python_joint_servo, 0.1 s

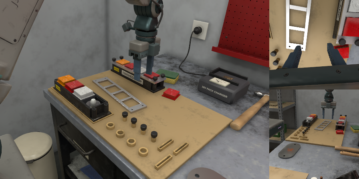R joints -22 33 -8 90 5 58 -87, 590 159 111, 0 0 -100, 98 17 0, 58. Torso joints 541. Base. Camera 110 -321 415, 60 65 -48, 75 -66 5
arm.servo_j([-0.390, 0.577, -0.138, 1.564, 0.084, 1.005, -1.516])
arm.gripper.move(0.058)
torso.move(0.541)
base.move(0.000, 0.000, 0.000)

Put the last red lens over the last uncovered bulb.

arm.servo_j([-0.303, 0.687, -0.120, 1.366, 0.081, 1.091, -1.616])
